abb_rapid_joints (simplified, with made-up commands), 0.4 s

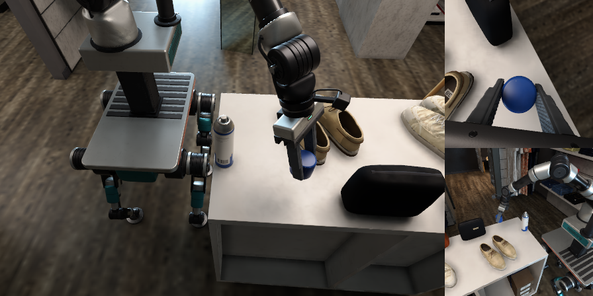R joints -71 52 -25 82 34 34 158, 404 554 132, 19 27 -94, 82 -58 0, 53. Torso joints 282. Camera 777 387 679, -60 -5 -79, -7 100 -1
MoveAbsJ [-71.1,51.9,-24.9,81.6,33.8,33.8,157.9], v10, fine, tool0;
g_MoveTo 53.0;
Set_torso [281.6];

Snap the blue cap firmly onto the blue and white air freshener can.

MoveAbsJ [-76.6,34.7,-30.5,99.5,30.0,33.5,158.7], v300, fine, tool0;
g_MoveTo 49.9;
